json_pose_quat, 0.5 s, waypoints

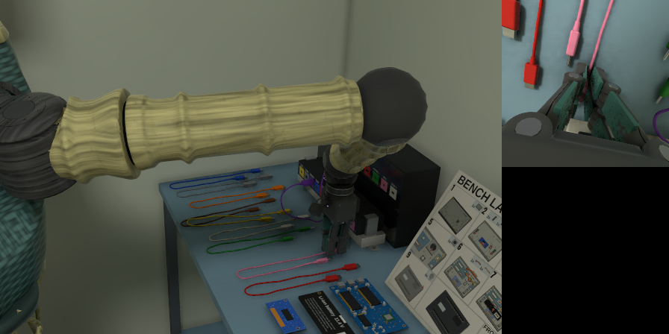R 707 -444 20, 0 0 -100, 62 79 0, 9. Base. Camera -471 -927 862, 76 47 -45, 53 -85 2
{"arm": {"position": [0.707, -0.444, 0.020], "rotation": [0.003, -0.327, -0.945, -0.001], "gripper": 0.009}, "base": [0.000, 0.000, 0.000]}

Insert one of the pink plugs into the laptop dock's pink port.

{"arm": {"position": [0.718, -0.431, 0.058], "rotation": [0.002, -0.327, -0.945, -0.001], "gripper": 0.000}}
